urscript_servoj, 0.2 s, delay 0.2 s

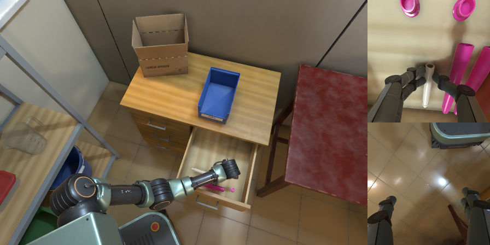R joints 6 0 110 0 -115 -90, 432 -238 538, 0 0 -100, 0 100 0, 126, tips 0 -75 146, 12 74 147, -12 74 147. L joints 33 -10 53 -18 -95 52, 548 183 452, -13 17 -98, -69 -72 -3, 10, tips 0 15 145, 12 -13 146, -12 -13 146. Torso joints 432. Camera 330 12 1625, 17 40 -90, 89 -45 -4
servoj([0.1025, -0.0002, 1.9120, 0.0001, -2.0117, -1.5703]) # right
rq_move(0) # right
set_thumb([0.000, -0.075, 0.146]) # right
set_index([0.012, 0.074, 0.147]) # right
set_middle([-0.012, 0.074, 0.147]) # right
servoj([0.5730, -0.1781, 0.9251, -0.3059, -1.6521, 0.9144]) # left
rq_move(234) # left
set_thumb([0.000, 0.015, 0.145]) # left
set_index([0.012, -0.013, 0.146]) # left
set_middle([-0.012, -0.013, 0.146]) # left
set_torso([0.432])

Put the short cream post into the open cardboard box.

servoj([0.5383, -0.2008, 1.1737, -0.3760, -1.8188, 0.8655]) # left
rq_move(255) # left
set_thumb([0.000, 0.003, 0.140]) # left
set_index([0.012, -0.002, 0.142]) # left
set_middle([-0.012, -0.005, 0.142]) # left
